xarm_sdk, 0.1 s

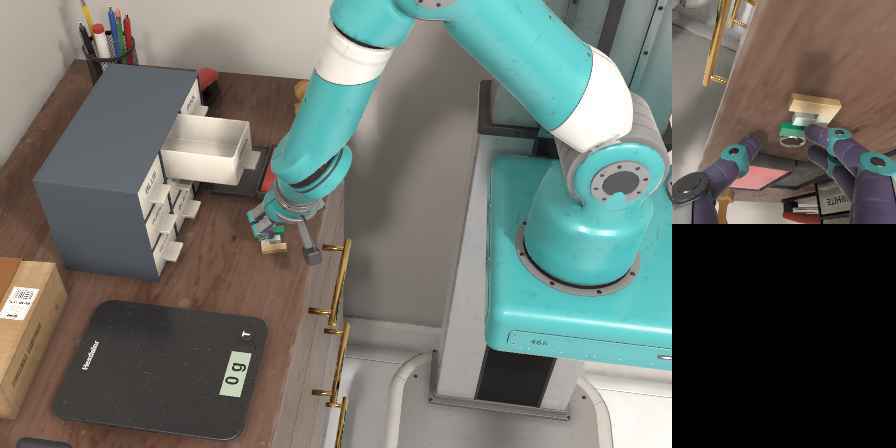R 7 -376 24, -40 -26 -88, 53 -85 1, 33, tips 0 -25 123, 10 22 122, -10 24 123. Camera 734 -193 792, -69 -10 -72, -15 99 0
arm.set_servo_cartesian([7.0, -376.1, 24.3, 179.0, 28.4, 31.4])
arm.set_gripper_position(269)
arm.move_thumb(0.0, -25.1, 122.5)
arm.move_index(9.7, 21.7, 122.0)
arm.move_middle(-9.7, 23.9, 123.1)

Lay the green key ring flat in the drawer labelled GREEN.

arm.set_servo_cartesian([28.9, -369.1, 22.3, 179.4, 28.2, 31.7])
arm.set_gripper_position(279)
arm.move_thumb(0.0, -25.0, 122.6)
arm.move_index(9.7, 24.6, 123.4)
arm.move_middle(-9.7, 24.6, 123.4)
